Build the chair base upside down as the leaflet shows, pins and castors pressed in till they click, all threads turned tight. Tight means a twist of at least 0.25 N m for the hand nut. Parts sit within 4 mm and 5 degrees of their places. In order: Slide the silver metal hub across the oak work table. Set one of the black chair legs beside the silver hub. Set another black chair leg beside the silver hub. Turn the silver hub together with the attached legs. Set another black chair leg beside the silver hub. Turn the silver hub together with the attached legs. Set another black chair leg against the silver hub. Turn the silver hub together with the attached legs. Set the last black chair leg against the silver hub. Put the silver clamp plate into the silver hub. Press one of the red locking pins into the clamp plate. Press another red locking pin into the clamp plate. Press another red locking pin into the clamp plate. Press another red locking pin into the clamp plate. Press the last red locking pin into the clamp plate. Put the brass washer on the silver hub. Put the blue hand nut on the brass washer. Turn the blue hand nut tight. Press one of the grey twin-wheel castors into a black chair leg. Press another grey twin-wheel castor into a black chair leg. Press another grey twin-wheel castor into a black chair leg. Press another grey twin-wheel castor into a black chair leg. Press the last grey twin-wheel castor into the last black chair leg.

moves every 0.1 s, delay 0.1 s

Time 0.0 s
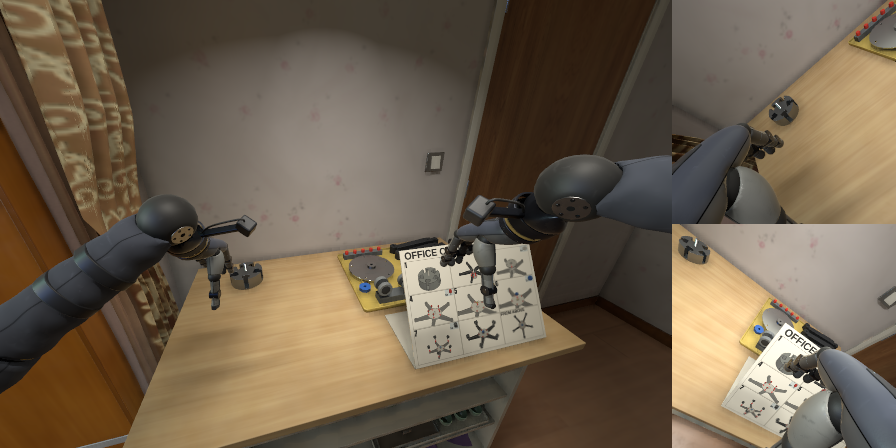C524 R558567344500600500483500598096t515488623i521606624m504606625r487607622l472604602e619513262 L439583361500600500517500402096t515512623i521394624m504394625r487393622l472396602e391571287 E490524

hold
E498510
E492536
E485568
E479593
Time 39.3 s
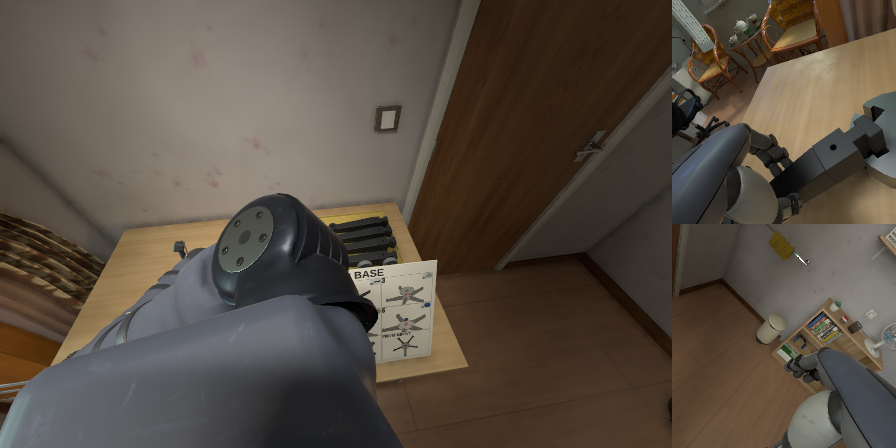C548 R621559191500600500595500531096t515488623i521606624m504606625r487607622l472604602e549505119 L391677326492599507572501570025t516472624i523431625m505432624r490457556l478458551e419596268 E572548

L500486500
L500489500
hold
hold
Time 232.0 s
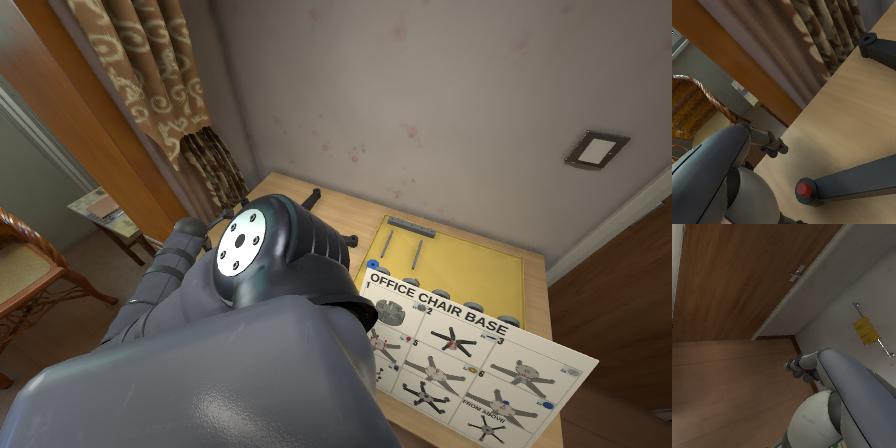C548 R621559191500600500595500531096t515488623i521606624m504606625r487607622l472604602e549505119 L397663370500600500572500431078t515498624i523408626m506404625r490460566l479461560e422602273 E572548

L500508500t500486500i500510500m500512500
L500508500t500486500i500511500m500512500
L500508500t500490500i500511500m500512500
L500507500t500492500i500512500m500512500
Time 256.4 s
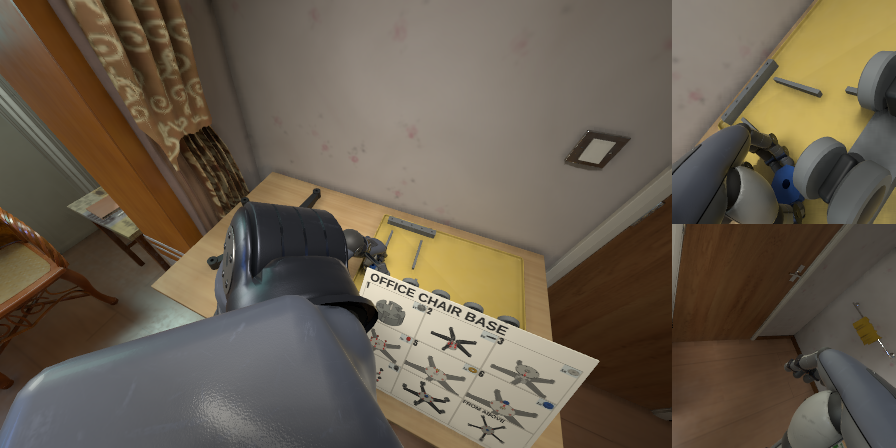C548 R621559191500600500595500531096t515488623i521606624m504606625r487607622l472604602e549505119 L531678367500600500425500433037t515481625i524428626m506428626r490460566l479461559e450625301 E572548

Lt504458484i498520494m499519492l501500497
L500497500t504460484r500500497
L499485501t504459484i497522494m499521492r500500497l501499497
L495471504501497500500
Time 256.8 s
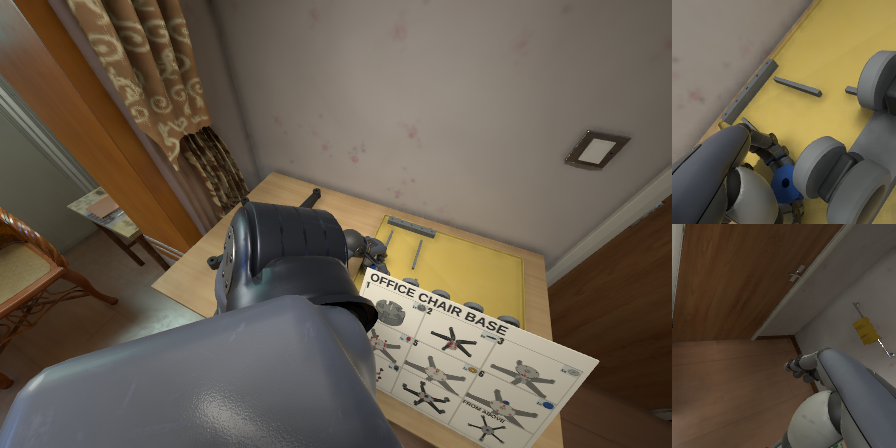C548 R621559191500600500595500531096t515488623i521606624m504606625r487607622l472604602e549505119 L530677367500600500425500433034t515478624i524429625m506429625r490460563l479461557e450625301 E572548

L483464515500487500500t505460484i497522493r500500497
L470465527500477500500t504462486i498520494m500519493r500500497l500500498
L460474535500471500500t504464487i498519494l500500498
L455484537500468500500t504463486r500499497l500500498
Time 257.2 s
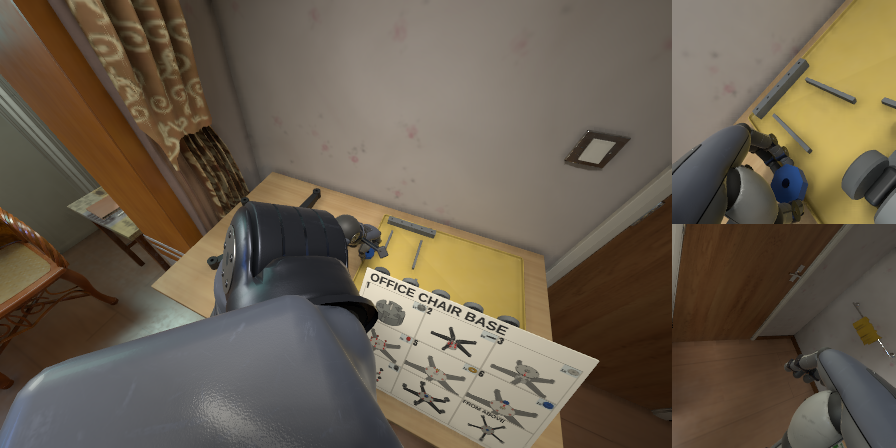C548 R621559191500600500595500531096t515488623i521606624m504606625r487607622l472604602e549505119 L522662375500600501443500418034t515478624i524429625m506429625r491460559l479460553e450625300 E572548

L453491534500467500500t504465487m500518493l500499498
L451493529500467501500e506502500
L450494525500467501500t504466488i498518495m499517494r499499499e500499505
L449493523500467501500e503500506
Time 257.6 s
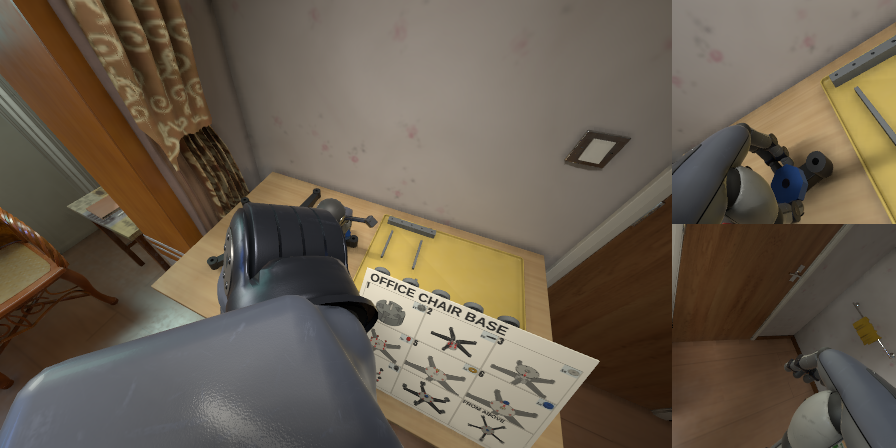C548 R621559191500600500595500531096t515488623i521606624m504606625r487607622l472604602e549505119 L501658388500600500487500401034t515479624i524430625m507429625r491459557l479459551e452626300 E572548

L449493521500467500500e509503505
L448493519500467500500i498517495r500498499l500499500e511503507
L445494515500467501500e509502509
L442494511500467501500e506501510
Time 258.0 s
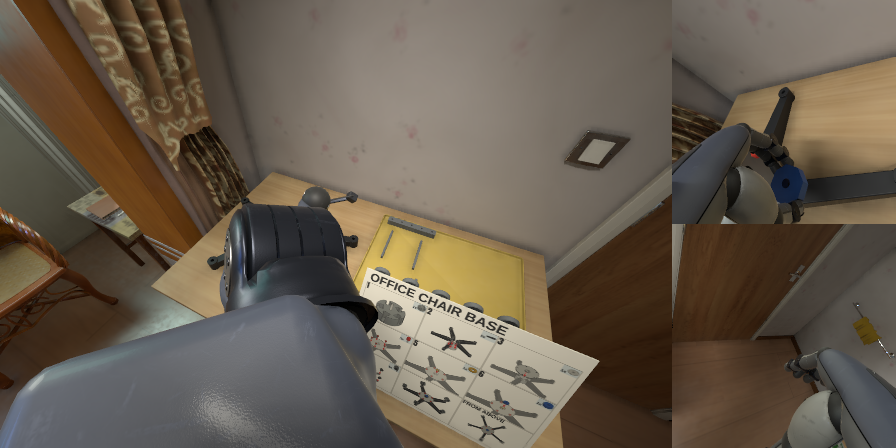C548 R621559191500600500595500531096t515488623i521606624m504606625r487607622l472604602e549505119 L482656396501600500529500404034t515479624i524429625m505429625r490458556l478459551e455627302 E572548

L442496508500470501500
L446500505500474501500
L461509503500482501500
L477516501500490501500
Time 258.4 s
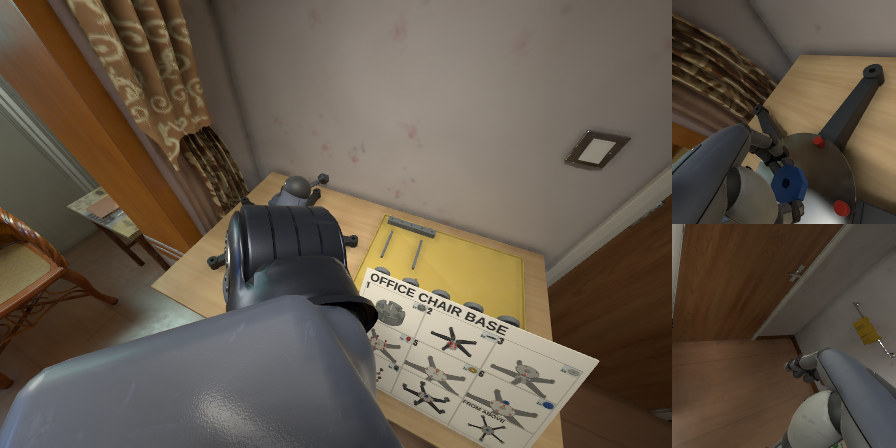C548 R621559191500600500595500531096t515488623i521606624m504606625r487607622l472604602e549505119 L456654400501600500569500428034t515479624i524429625m505429625r490457556l478458551e457627306 E572548

L490512500
L497505500t503474493i498514497m501513496
L499501500500500500500t503476494i498512497m501512496
L500500500
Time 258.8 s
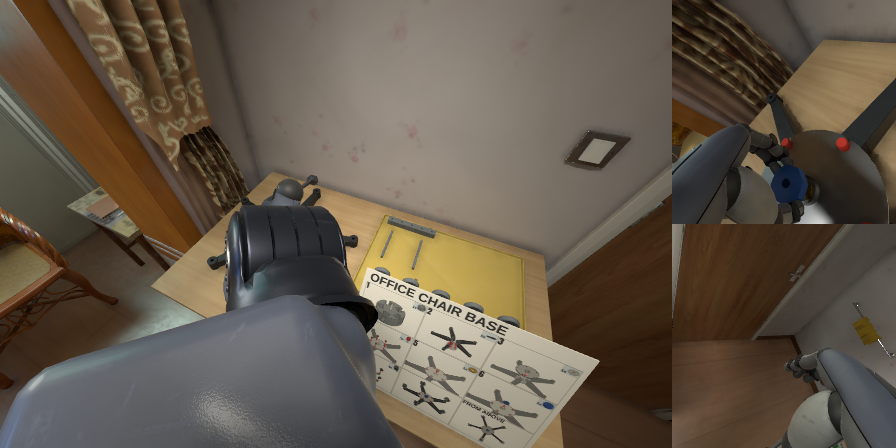C548 R621559191500600500595500531096t515488623i521606624m504606625r487607622l472604602e549505119 L452658400500600500573500432034t515479624i524429625m506429625r490457556l478458551e457627305 E572548

Lt502476494
L500501501500499500500t502474493i499513497
L500502501500498499500t503470491i498515496m499514495
L500503500500498499500t503468489i498516495m499516494
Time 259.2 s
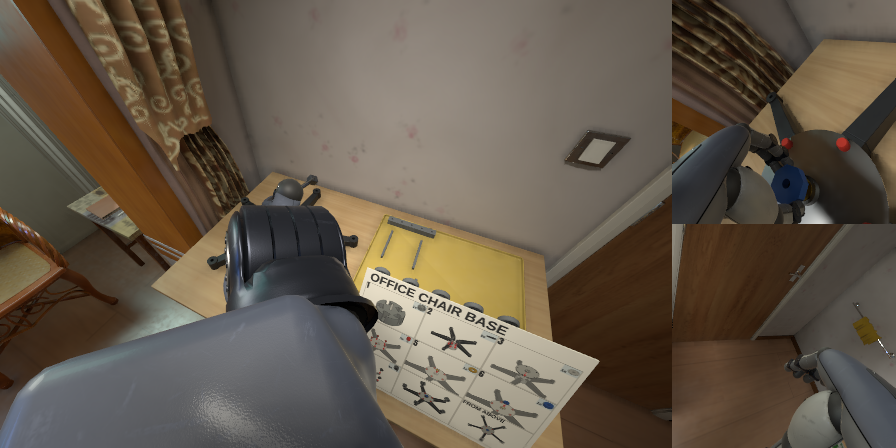C548 R621559191500600500595500531096t515488623i521606624m504606625r487607622l472604602e549505119 L452659401500600500574500433035t515479624i524429626m507429625r490457556l478458551e458628305 E572548

L500503500t503467489i498517495
L500504500t503466488
L500504500t503465488i498518495m500517494
L500503500
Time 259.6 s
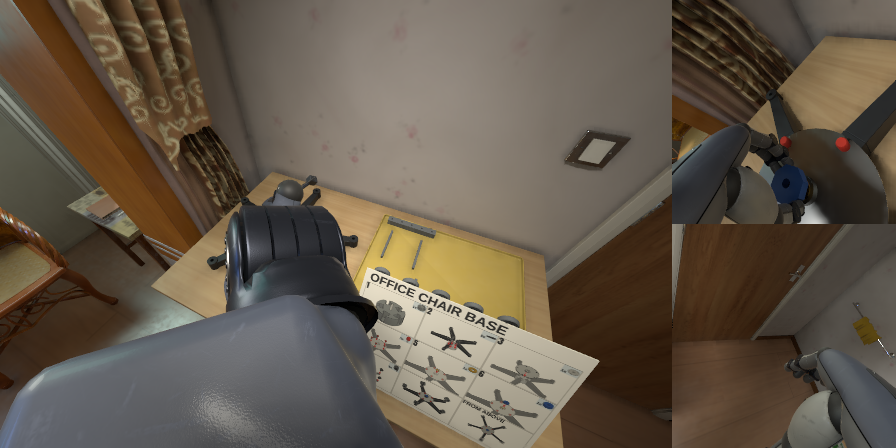C548 R621559191500600500595500531096t515488623i521606624m504606625r487607622l472604602e549505119 L452660401501600500575499434034t515479624i524429625m506429625r490457556l478458551e458628305 E572548

hold
hold
hold
L500501500
L500503500500502501500
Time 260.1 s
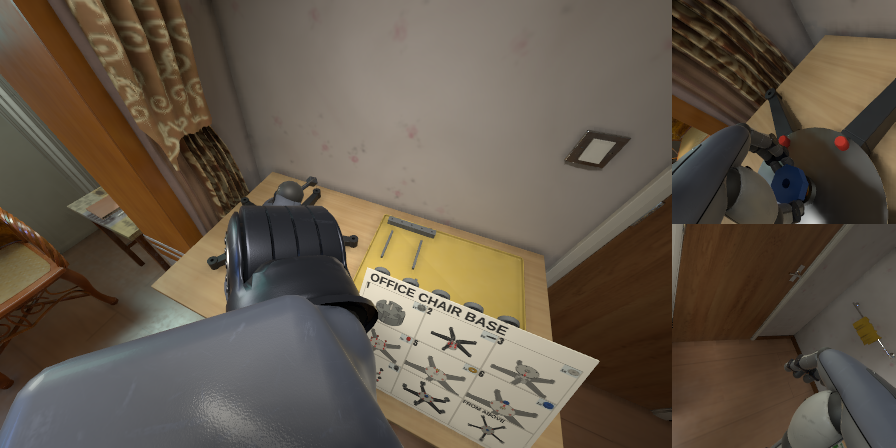C548 R621559191500600500595500531096t515488623i521606624m504606625r487607622l472604602e549505119 L452661401501600500575499434034t515479624i524430625m507429625r490457556l478458551e458628305 E572548

L500503500500515501500
L500502500500531500500
L500501500500542499500t505463486i498519494m499518493e455481483
L500501500500548500500
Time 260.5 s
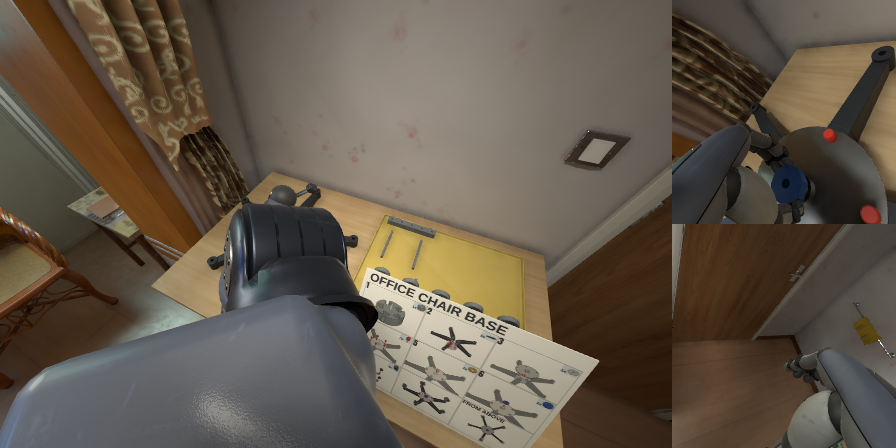C548 R621559191500600500595500531096t515488623i521606624m504606625r487607622l472604602e549505119 L452662401500600500552500414034t515479624i524429625m507429625r490457556l478458551e452626302 E572548

L500501500500552500500
L501501500500553499500t504462486m499519493
L501501500500550499500e458458513
L500501499500547499500t504463486e472465519
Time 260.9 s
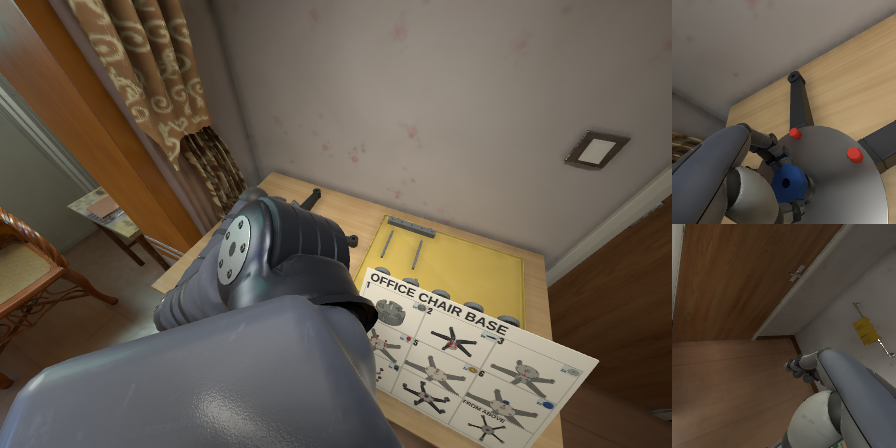C548 R621559191500600500595500531096t515488623i521606624m504606625r487607622l472604602e549505119 L452662401500600500479499402034t516478624i524429625m507429625r490457556l478458551e431612300 E572548

L500501499499546499500t504464487m499518493
L500501499499547500500e496483530
L500501499500548500500t503465488i498518495
L500501499500549499500
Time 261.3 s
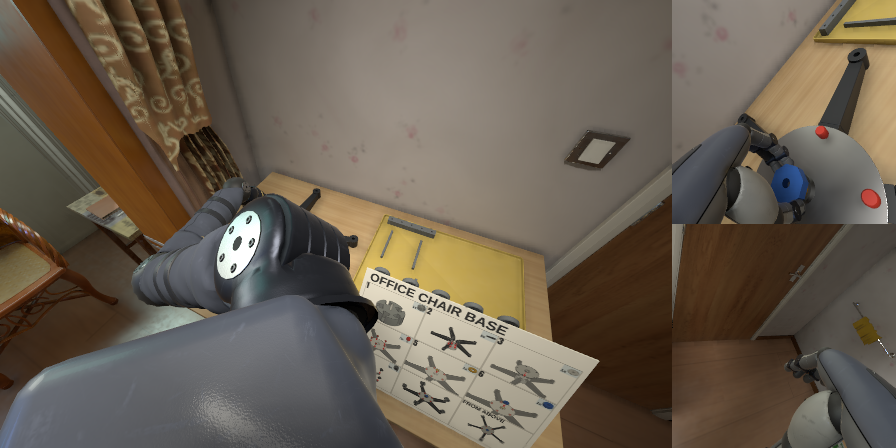C548 R621559191500600500595500531096t515488623i521606624m504606625r487607622l472604602e549505119 L452662401499600499422499437034t516478624i524429625m507429625r490457556l478458551e423600310 E572548

L500501499499550500500
L500501499499547500500
L500500499500542500500
L500500499500528500500
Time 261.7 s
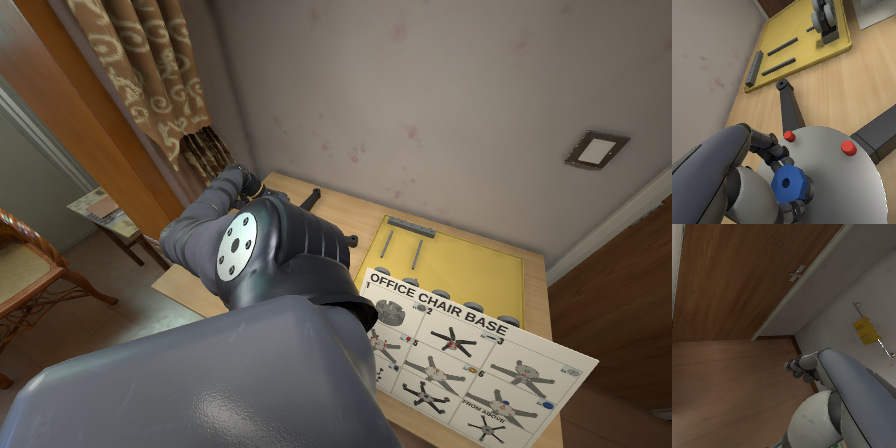C548 R621559191500600500595500531096t515488623i521606624m504606625r487607622l472604602e549505118 L453662401500600500400500502034t516479624i524429625m507429625r490457556l478458551e428595327 E572548

L500500500500512500500
Lt503466488m499517494
hold
L499500500500500501500t503469490i498516495m499515494
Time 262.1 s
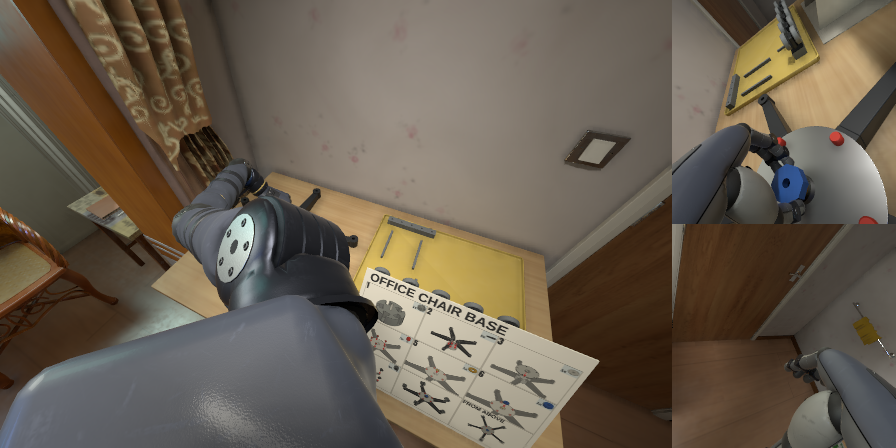C548 R621559191500600500595500531096t515488623i521606624m504606625r487607622l472604602e549505119 L453662401500600500402500520034t516479624i524429625m507429625r490457556l478458551e432593335 E572548

Lt501486497i499507498m500507498
Lt500501500i500499500m501500500
Lt500502500i500499500m500499500
Lt500503500i500498500m500497500
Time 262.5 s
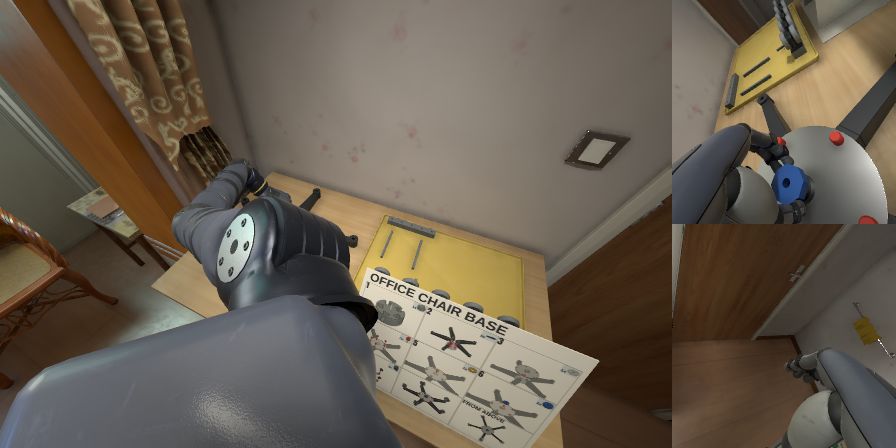C548 R621559191500600500595500531096t515488623i521606624m504606625r487607622l472604602e549505119 L452662401499600500402499520037t516480624i524428625m507428626r490457556l478458551e432593335 E572548

Lt500503500i500497500m500497500
Lt500509500i500491500m500491500r500501502l500501501
Lt500515500i499483500m500484500r500502506l501502505
Lt499517500i499481500m500482500r500501504l500501504
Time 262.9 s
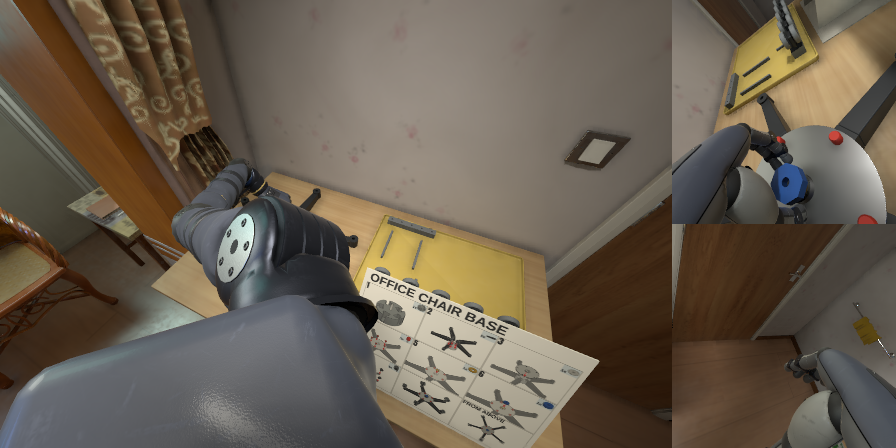C548 R621559191500600500595500531096t515488623i521606624m504606625r487607622l472604602e549505119 L452662401499600500402499520050t516486625i524421625m507421626r490458557l478459552e432593335 E572548

Li499488500r500503504l501502504
Lr500502504l501502503
hold
L501500500l500500502
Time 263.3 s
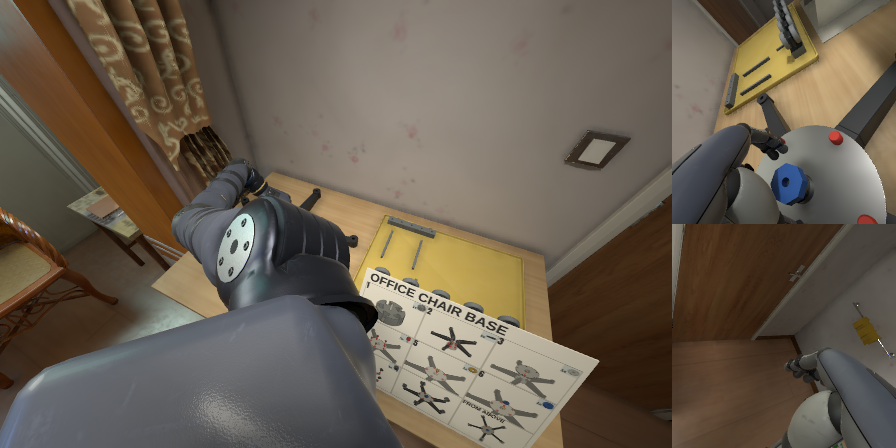C548 R621559191500600500595500531096t515488623i521606624m504606625r487607622l472604602e549505119 L452662401499600500402499520080t515501624i523406626m507406626r490461563l479462557e432593335 E572548

L510501502r500500502
L523502505l500500501
L527501507500501500500r500499501l500500501
L523500506r500499501
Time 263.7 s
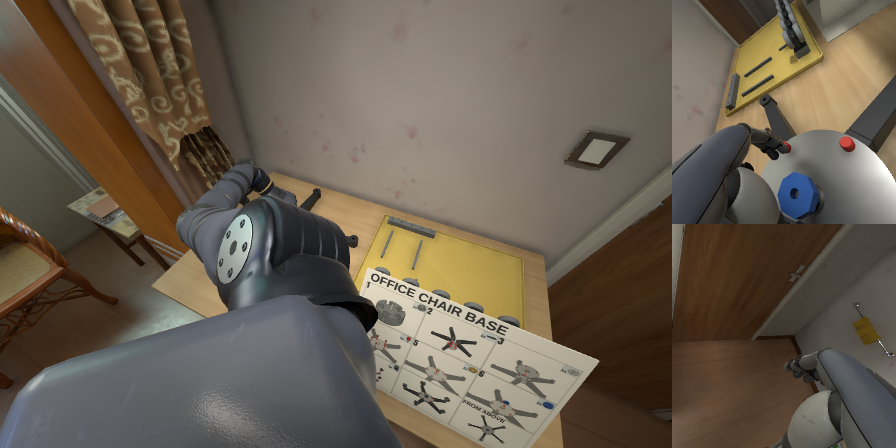C548 R621559191500600500595500531096t515488623i521606624m504606625r487607622l472604602e549505119 L460663402499600500402499520084t515504624i523406626m507406626r490461565l479462559e434594336 E572548

L519500502
L518499498t502494501
L516499492t504491502
L513499488t506490502
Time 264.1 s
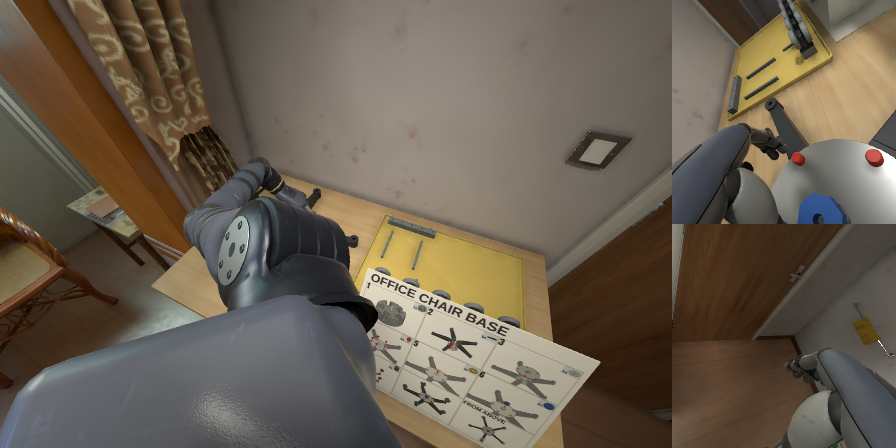C548 R621559191500600500595500531096t515488623i521606624m504606625r487607622l472604602e549505118 L466663403499600500402499521085t509506623i523406626m507406626r490460566l479461559e436595336 E572548

L508500484t509491502
L502500481t511494501
L495500481t511499501
L490501484t509503500
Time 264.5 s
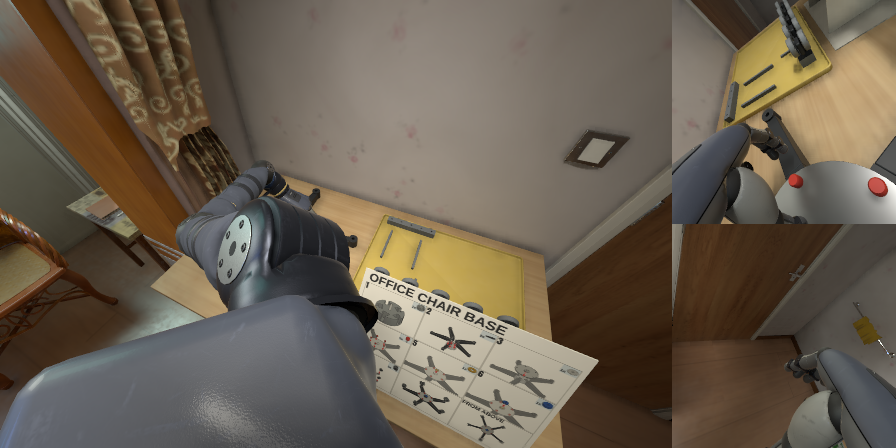C548 R621559191500600500595500531096t515488623i521606624m504606625r487607622l472604602e549505119 L469662396499600500402499521072t516492625i523406626m507406626r490460566l479461559e431597330 E572548

L486502488t506506500
L485501493t502507499e491496492
L484500498t498507499
L484500503t496507499
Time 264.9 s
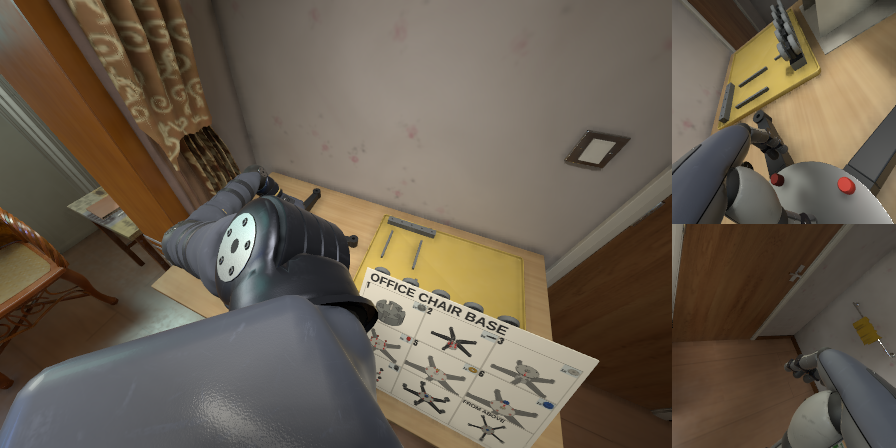C548 R621559191500600500595500531096t515488623i521606624m504606625r487607622l472604602e549505119 L463662393499600500402499520078t521499625i523406626m507406626r490460566l479461559e428596327 E572548

L486500507t495503500
L489500511t494501500
L494500515t494500500
L499500516t495499500
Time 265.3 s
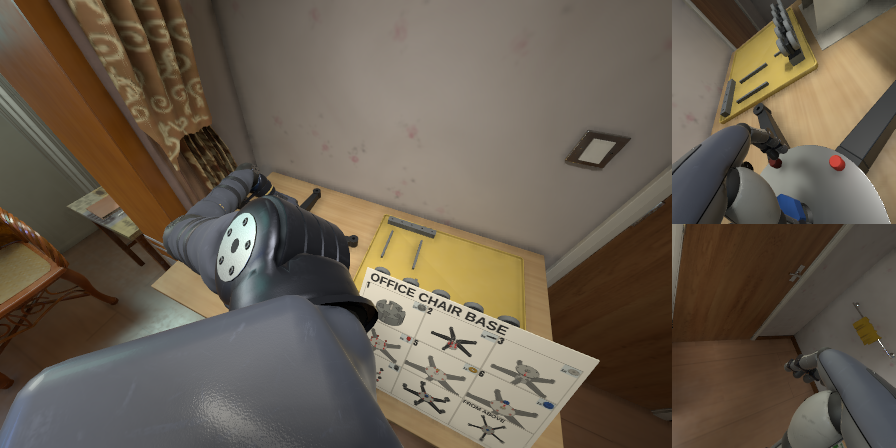C548 R621559191500600500595500531096t515488623i521606624m504606625r487607622l472604602e549505119 L458663396500600500402500520081t518502625i523406626m507406626r490460566l479461559e429595329 E572548

L505500516t494498500
L510500515
L514499511t494495500
L517499506
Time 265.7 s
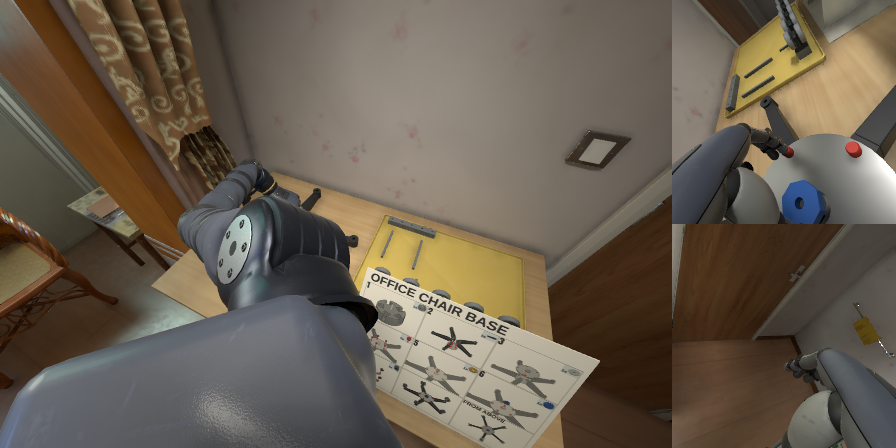C548 R621559191500600500595500531096t515488623i521606624m504606625r487607622l472604602e549505119 L460663402499600500402500520085t514505624i523406626m507406626r490460566l479461559e434594335 E572548

L518499500t498492501
L517499495t502492501
L514500489t504492501
L511500485t507493501
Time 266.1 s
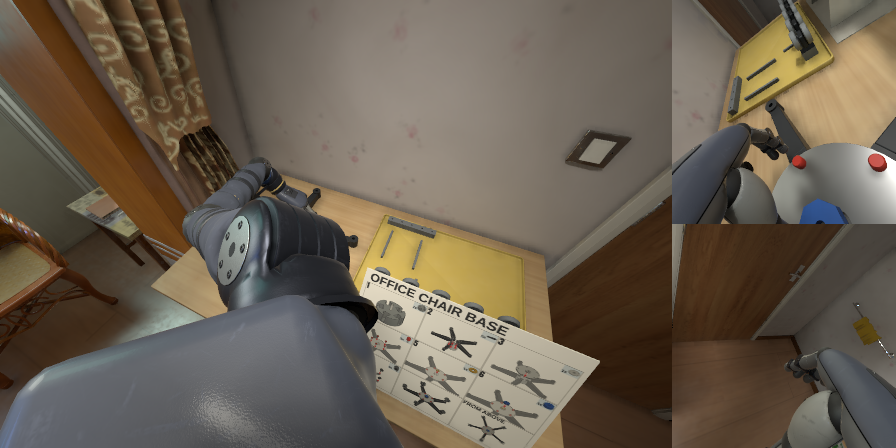C548 R621559191500600500595500531096t515488623i521606624m504606625r487607622l472604602e549505118 L467662402499600500402499521080t508501624i523406626m507406626r490460566l479461559e435595336 E572548

L505500482t508495501
L499501482t509499501
L493501483t509503501
L488501485t508506500
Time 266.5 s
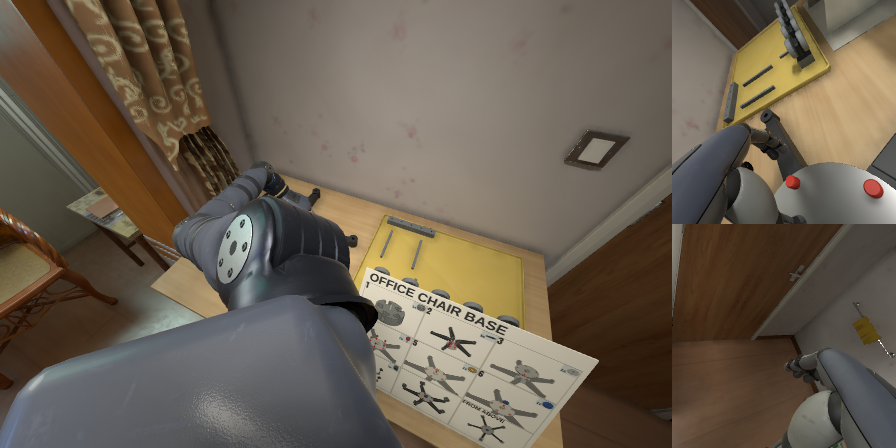C548 R621559191500600500595500531096t515488623i521606624m504606625r487607622l472604602e549505119 L469662396499600500402499521071t513492625i523406626m507406626r490460566l479461559e432597331 E572548

L484502490t506509500
R499499501 L482502495t503511499
R499499501 L483501501t500512499
L485501506t496510499
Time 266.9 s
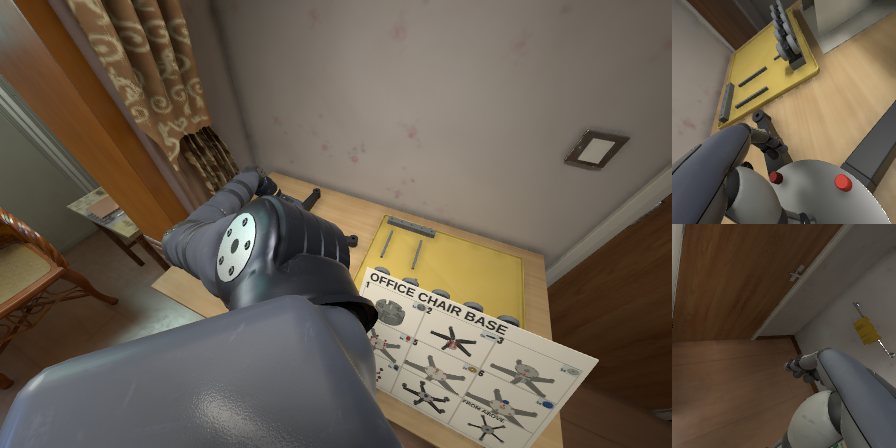C548 R621559191500600500595500531096t515488623i521606624m504606625r487607622l472604602e549505119 L463663393499600500402499520077t522498625i523406626m507406626r490460566l479461559e429597327 E572548

R500500500 L489500510t495503499
L492500513t495499500
L497500515t495497500
L502500515t496497500
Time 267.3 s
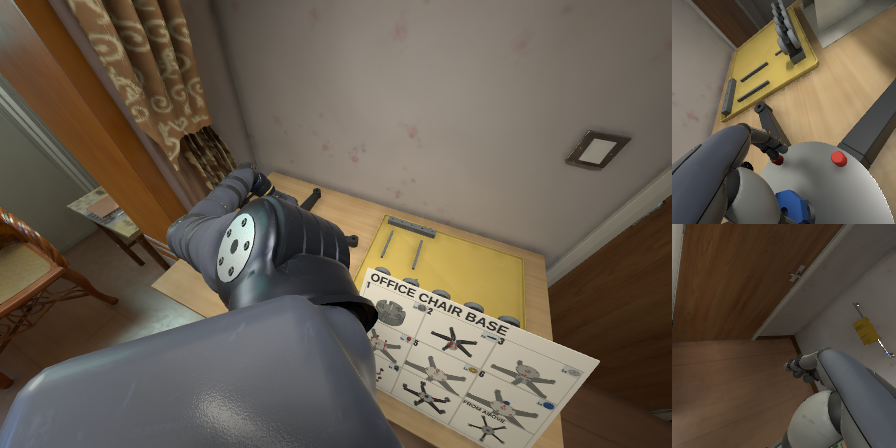C548 R621559191500600500595500531096t515488623i521606624m504606625r487607622l472604602e549505119 L458663397500600500402500520083t517504624i523406626m507406626r490460566l479461559e430596330 E572548

L508500514t496496500
L513500513t496495501
L516499508t496493501
L518499502t497491501
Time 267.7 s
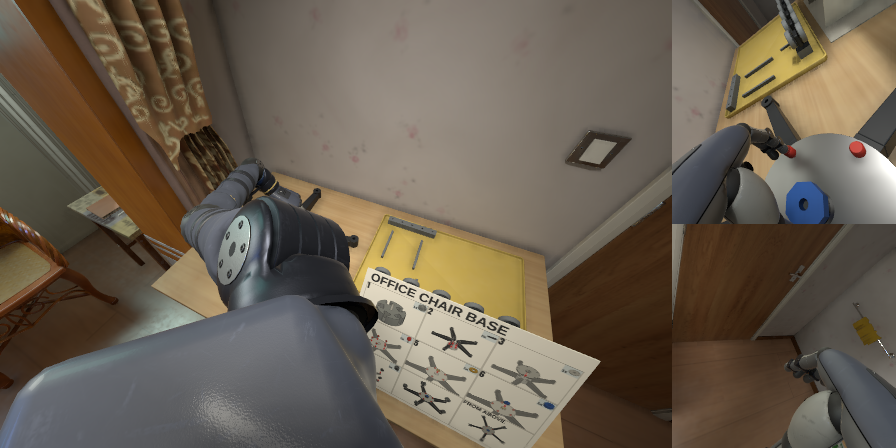C548 R621558191500600500595500531096t515488623i521606624m504606625r487607622l472604602e549505118 L462663403500600500402500520085t514506623i523406626m507406626r490460566l479461559e435595336 E572548

L518499496t500490501e499501497
L516499491t503490502e496502493
L511500486t506492502e492503488
L506500483t507495501
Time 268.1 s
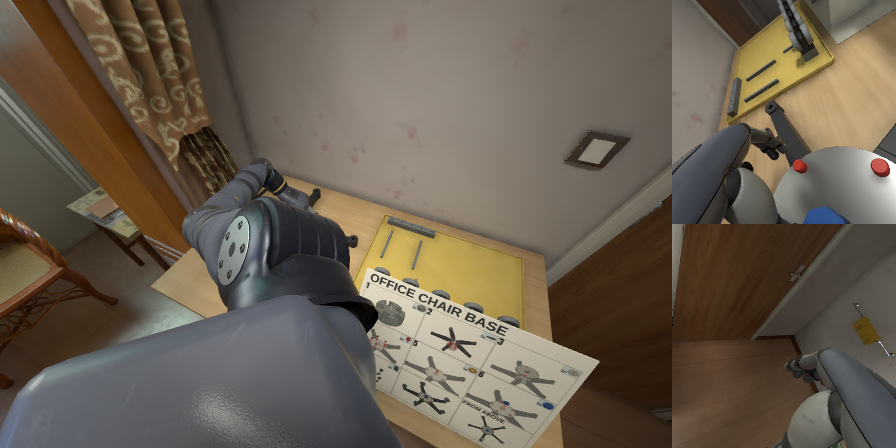C548 R621559191500600500595500531096t515488623i521606624m504606625r487607622l472604602e549505118 L468663401499600500402499521078t509498624i523406626m507406626r490460566l479461559e435596336 E572548

L500501482t508498501
L495501482t509502500
L490502484t508505500
R499500501 L485502488t507508499
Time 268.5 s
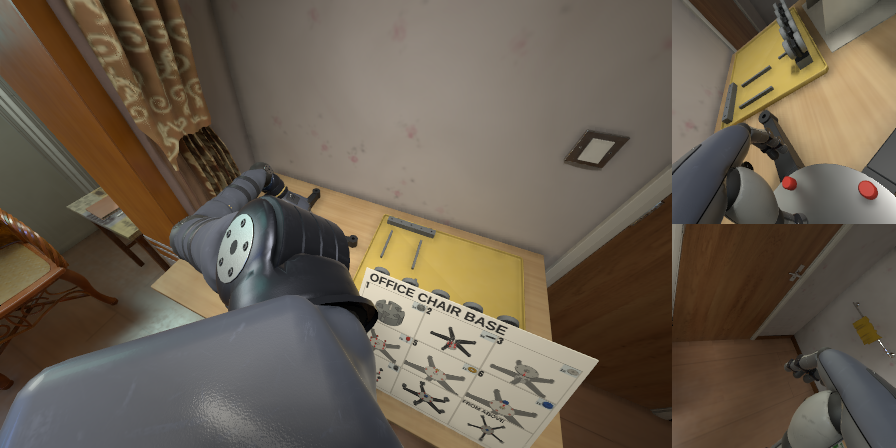C548 R621559191500600500595500531096t515488623i521606624m504606625r487607622l472604602e549505119 L468663395499600500402499521070t515491625i523406626m507406626r490460566l479461559e431597330 E572548

L482501494t504510499
R499499500 L483501499t500511499
L485501505t497511499
L487500509t495508499
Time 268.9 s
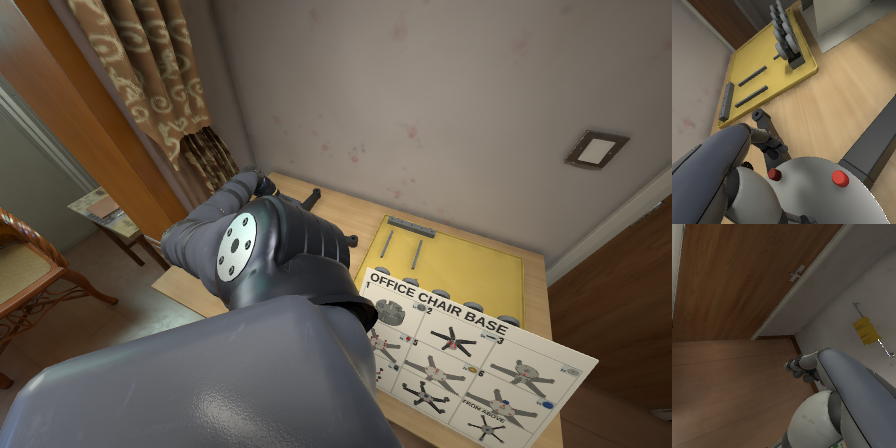C548 R621559191500600500595500531096t515488623i521606624m504606625r487607622l472604602e549505119 L461663394499600500402500520081t520501624i523406626m507406626r490460566l479461559e429596328 E572548

L491500512t495502500
L495500515t494500500
L498500511t497497500
Lt498496500
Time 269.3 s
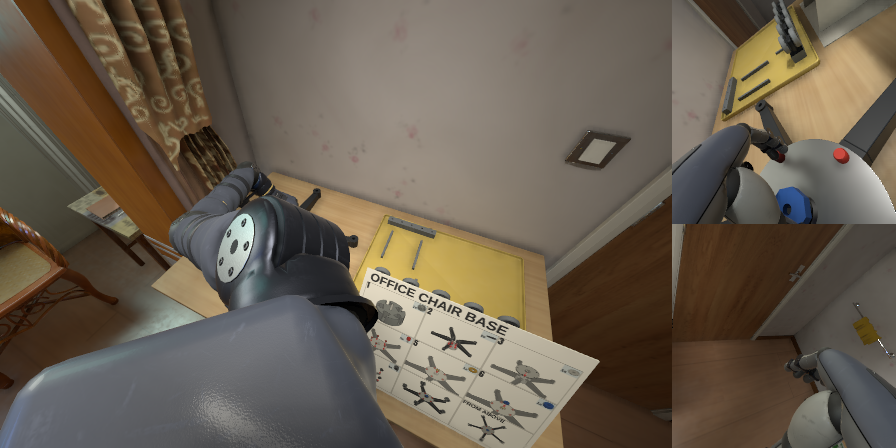C548 R621559191500600500595500531096t515488623i521606624m504606625r487607622l472604602e549505119 L458663398500600500402500520084t517505624i523406626m507406626r490460566l479461559e431595332 E572548

Lt497495500
hold
Lt496495501
L504499506500497500500
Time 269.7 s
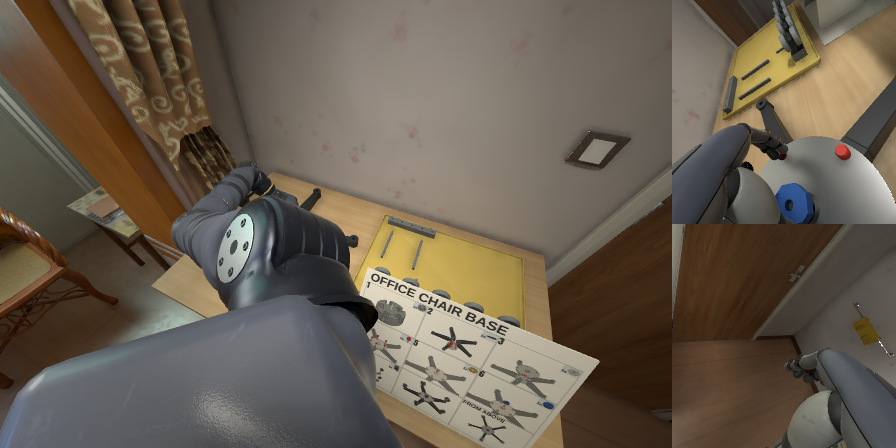C548 R621559191500600500595500531096t515488623i521606624m504606625r487607622l472604602e549505119 L458663399499600500402500520082t517503624i523406626m507406626r490460566l479461559e432595333 E572548

L508499513500492499500t496494501
L511500516500490499500
L514500514501490500500t497491501
L515500510501490500500
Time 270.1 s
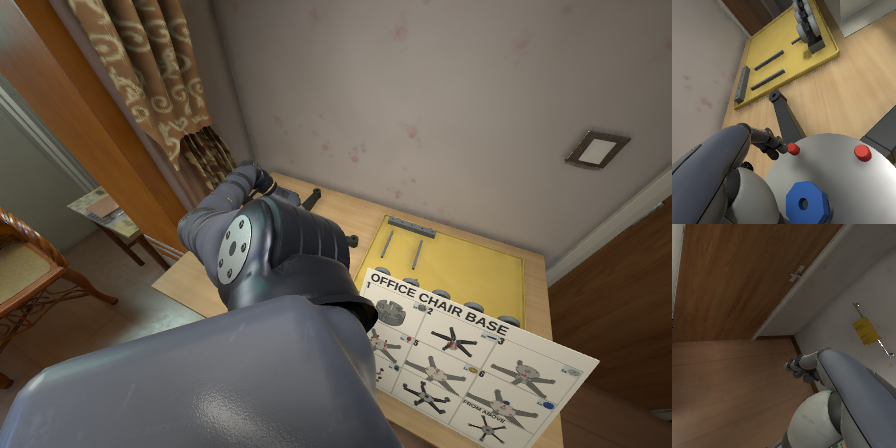C548 R621559191500600500595500531096t515488623i521606624m504606625r487607622l472604602e549505119 L461663404500600500400500509084t513505624i523406626m507406626r490460566l479461559e434595334 E572548

L516499506500489500500t501490501
L515499501500489500500
L513500497500489500500t505493501
L510500494500489500500t506496501
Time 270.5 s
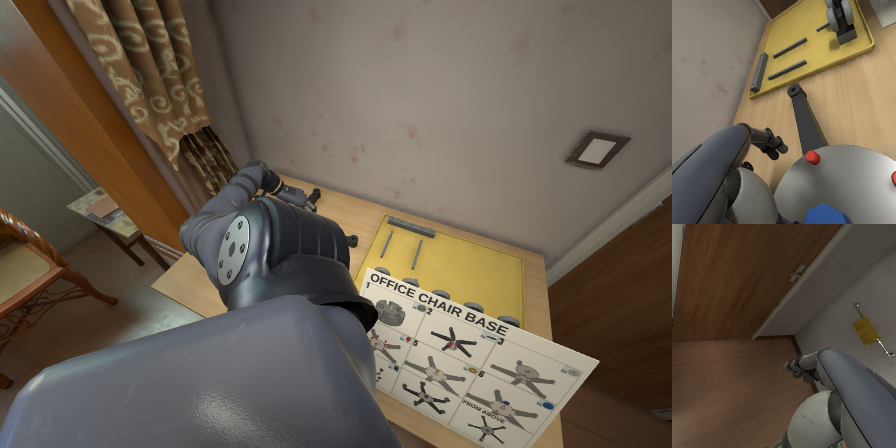C548 R621559191500600500595500531096t515488623i521606624m504606625r487607622l472604602e549505118 L467663406500600500400500494077t510497624i523406626m507406626r490460566l479461559e434597333 E572548

L507500491500489500500t506498501
L503501489500488500500t507502500
R500500500 L500501490500488500500t504504500e489502481
L495500491500489500500t503506500
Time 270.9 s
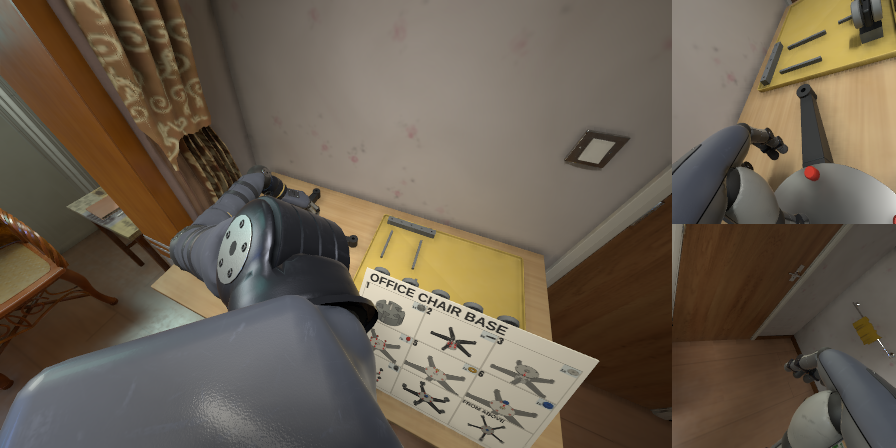C548 R621559191500600500595500531096t515488623i521606624m504606625r487607622l472604602e549505119 L469663403500600500402500478072t515492625i523406626m507406626r490460566l479461559e431600326 E572548

L491501491500490500500t502508499
L488501494500490499500t499508499
L486501497500489500500t497509499
L484500501500489500500t495509499
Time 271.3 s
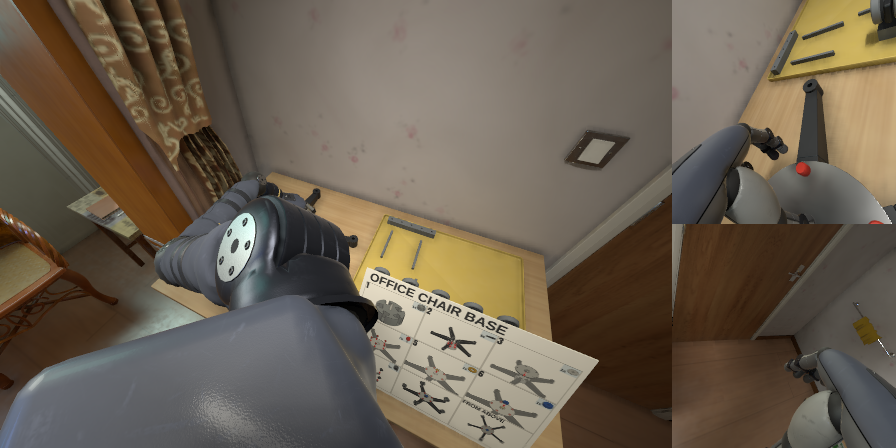C548 R621559191500600500595500531096t515488623i521606624m504606625r487607622l472604602e549505119 L465663400500600500408500461077t520497625i523406626m507406626r490460566l479461559e426601318 E572548

L483500504500490500500t494508498
L484500508500490500500t493506498
L485500512500490500500
L489500515500490500500t493501499
